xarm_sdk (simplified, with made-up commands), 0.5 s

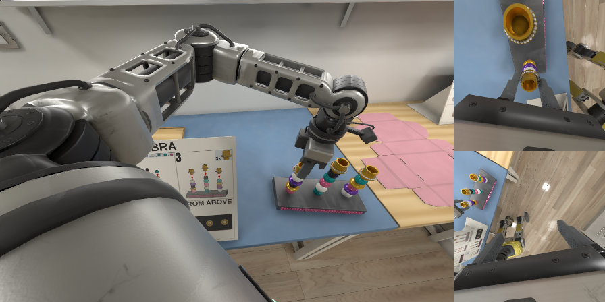R 346 -312 523, 0 0 -100, 0 -100 0, 110. L 432 90 158, 0 0 -100, -94 -35 0, 40. Base. Head 44 48. Camera 97 55 516, 48 47 -74, 70 -72 0
right.set_servo_cartesian([346.0, -312.5, 522.7, -180.0, 0.0, 0.0])
right.set_gripper_position(850)
left.set_servo_cartesian([431.5, 89.6, 158.2, -179.9, 0.0, -69.8])
left.set_gripper_position(312)
base.move(0.0, 0.0, 0.0)
head.move(44.0, 47.7)

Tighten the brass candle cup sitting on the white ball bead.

right.set_servo_cartesian([345.9, -312.4, 522.9, -180.0, 0.0, 0.0])
left.set_servo_cartesian([431.5, 89.7, 158.3, -179.9, 0.2, -6.6])
base.move(-0.1, 0.0, 0.0)
